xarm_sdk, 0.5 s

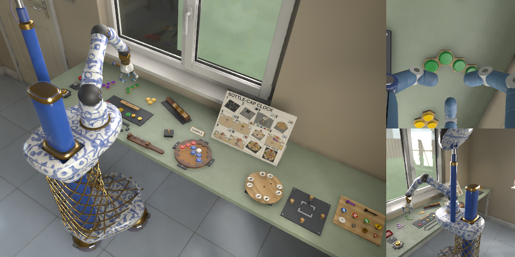R 573 224 89, 13 6 -99, 96 -27 11, 40, tips 0 -28 132, 24 14 132, -24 14 133. Base. Camera -749 -1048 1352, 64 35 -69, 53 -84 6
arm.set_servo_cartesian([573.3, 223.8, 89.0, 173.4, -5.3, 74.7])
arm.set_gripper_position(239)
arm.move_thumb(0.0, -27.6, 132.4)
arm.move_index(24.5, 14.0, 132.3)
arm.move_middle(-24.2, 14.1, 132.6)
base.move(0.0, 0.0, 0.0)

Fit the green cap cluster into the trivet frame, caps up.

arm.set_servo_cartesian([574.4, 237.4, 36.0, 180.3, 0.2, 71.9])
arm.set_gripper_position(242)
arm.move_thumb(0.0, -27.9, 132.4)
arm.move_index(24.5, 14.1, 132.2)
arm.move_middle(-24.3, 14.2, 132.5)
base.move(0.0, 0.1, 0.0)
